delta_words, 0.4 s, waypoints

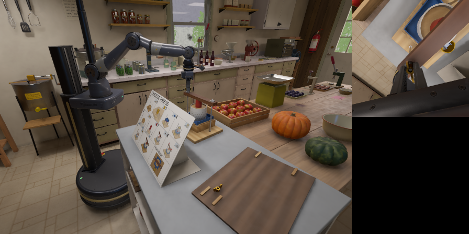R 75 309 1051, -1 100 0, 7 0 -100, 16. Base. Camera 541, -1 43 90, 100 1 0

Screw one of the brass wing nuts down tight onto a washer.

R near 1 ccw 13 open 35
